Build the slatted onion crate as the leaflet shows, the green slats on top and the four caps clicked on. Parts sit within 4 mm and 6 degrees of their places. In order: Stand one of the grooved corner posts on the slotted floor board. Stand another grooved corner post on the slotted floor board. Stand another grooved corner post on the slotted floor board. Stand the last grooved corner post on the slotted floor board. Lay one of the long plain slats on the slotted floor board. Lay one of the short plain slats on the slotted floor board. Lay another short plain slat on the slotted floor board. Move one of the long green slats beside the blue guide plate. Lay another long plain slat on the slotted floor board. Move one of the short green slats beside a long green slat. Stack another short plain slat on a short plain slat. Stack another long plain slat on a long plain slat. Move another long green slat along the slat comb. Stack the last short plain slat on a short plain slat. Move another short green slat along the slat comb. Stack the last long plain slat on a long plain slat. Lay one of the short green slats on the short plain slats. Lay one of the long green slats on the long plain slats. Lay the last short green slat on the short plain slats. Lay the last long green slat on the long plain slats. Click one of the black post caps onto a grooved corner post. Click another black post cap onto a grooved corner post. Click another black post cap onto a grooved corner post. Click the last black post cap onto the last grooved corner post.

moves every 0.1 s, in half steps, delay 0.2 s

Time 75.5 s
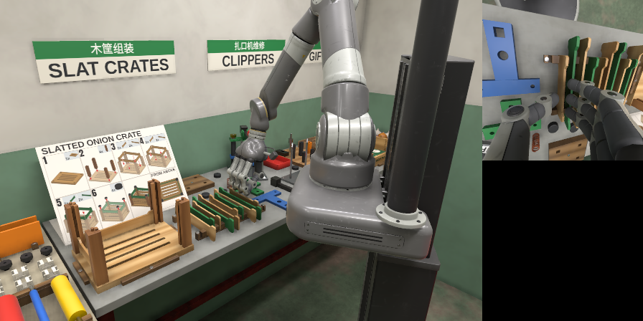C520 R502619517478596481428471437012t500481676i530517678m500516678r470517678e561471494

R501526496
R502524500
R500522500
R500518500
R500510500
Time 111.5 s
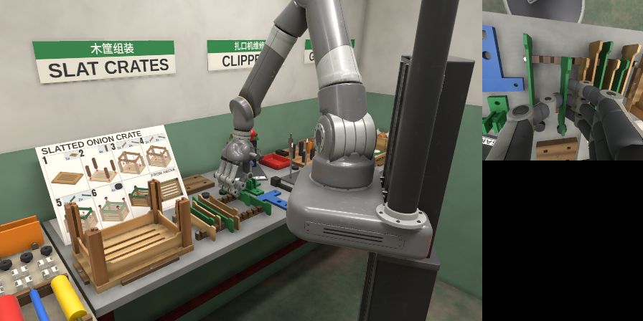C520 R495617511488599490426484435001t500489675i530514677m500514678r470513678e550467487

hold
R500504500
hold
hold
R496506497502498502500
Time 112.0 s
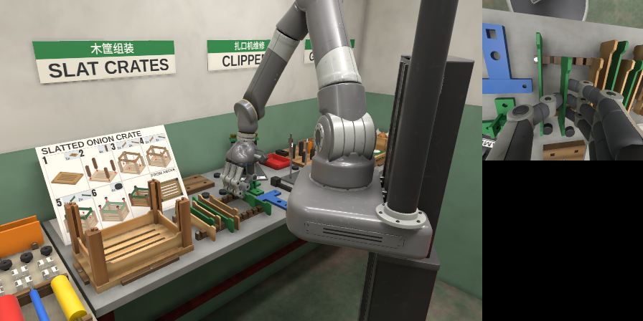C520 R497620513489599490426485435001t500489675i530514677m500514678r470513678e550468489

R495512495501498504500
hold
R498502500
hold
hold
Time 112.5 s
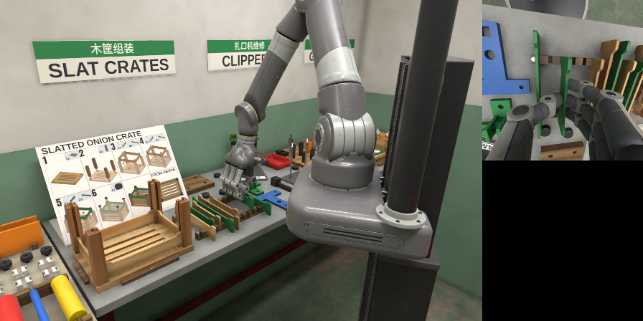C520 R496621512487599490427484434001t500489675i530514677m500514678r470513678e549469490

R500502500
R498504500502500500500
R498504500
R500504500
R502504500
R500504500
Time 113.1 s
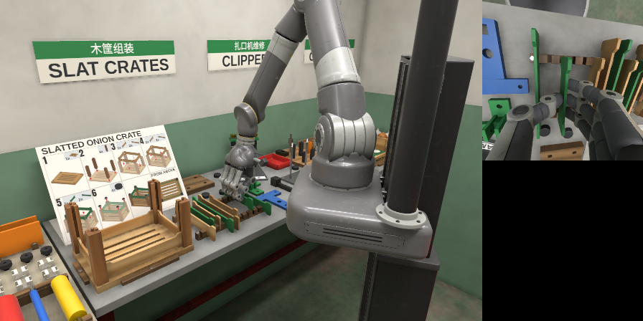C520 R496622512487599491427484434001t500489675i530514677m500514678r470513678e549469491

R500506500
R500508500
R500510500
R500514500
R500516500
